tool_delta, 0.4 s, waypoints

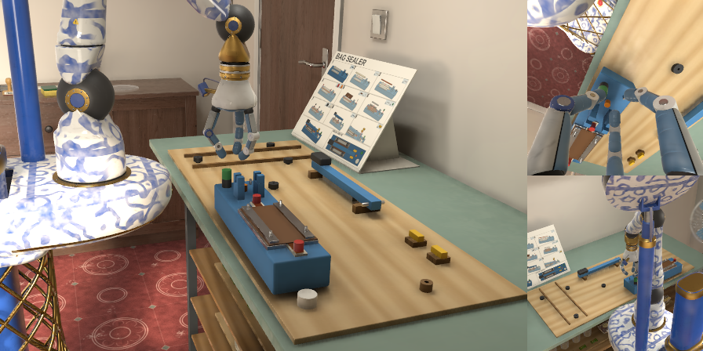R -54 329 1122, -1 100 -1, 95 1 33, 32, tips 0 -24 146, 21 12 146, -21 11 146. Base. Camera 470, 1 32 95, 100 -2 0

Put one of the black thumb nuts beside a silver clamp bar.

R590613563500501499502t500499500i501501500m499501500
